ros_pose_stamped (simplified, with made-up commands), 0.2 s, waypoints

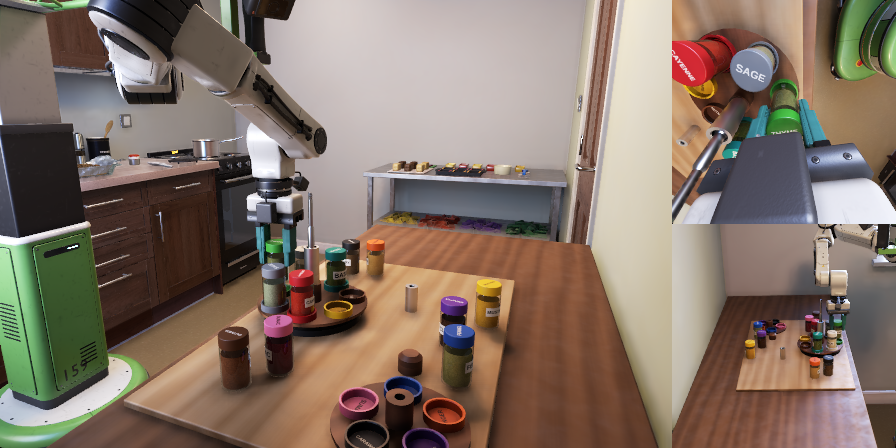R 579 27 116, 0 0 -100, -100 -8 0, 41. Base. Camera 1017 -684 386, -39 89 -24, 92 40 -1
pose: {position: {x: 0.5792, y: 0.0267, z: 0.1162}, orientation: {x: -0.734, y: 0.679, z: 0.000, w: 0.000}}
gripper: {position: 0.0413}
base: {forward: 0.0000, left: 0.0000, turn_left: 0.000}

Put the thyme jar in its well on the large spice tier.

pose: {position: {x: 0.5794, y: 0.0266, z: 0.1028}, orientation: {x: -0.735, y: 0.678, z: 0.000, w: 0.002}}
gripper: {position: 0.0314}
base: {forward: 0.0004, left: 0.0002, turn_left: 0.000}
